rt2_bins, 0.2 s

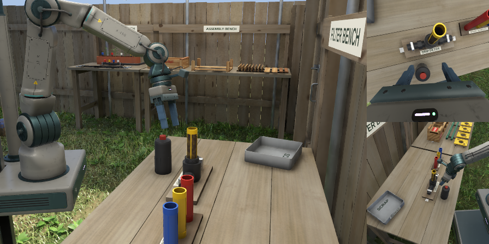R 487 -90 180, 17 -27 -95, -52 -84 15, 72. Camera 381 -1138 479, 14 95 -27, 99 -14 0

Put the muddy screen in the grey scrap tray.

0 139 115 130 103 91 96 87
